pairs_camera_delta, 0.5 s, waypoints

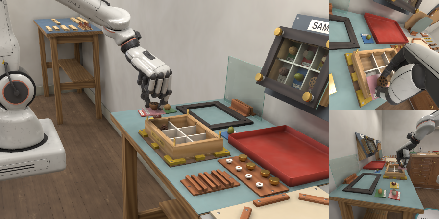R -34 -20 1367, -3 94 34, 90 17 -40, 12, tips 22 43 176, 22 89 178, 9 64 89, -15 61 80, -31 59 73. Base. Camera 555, 1 -94 -33

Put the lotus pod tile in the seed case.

position x=+87 y=+60 z=-127 rotation rx=-0.4 ry=-3.0 rz=-2.2 grip=-12 thumb thumb_x=+1 thumb_y=+9 thumb_z=-2 index index_x=+1 index_y=-8 index_z=-2 middle middle_x=+0 middle_y=+0 middle_z=+0 ring ring_x=+0 ring_y=+0 ring_z=+0 little little_x=+1 little_y=+0 little_z=+0 | base forward=+0 left=+0 turn_left=+0.0
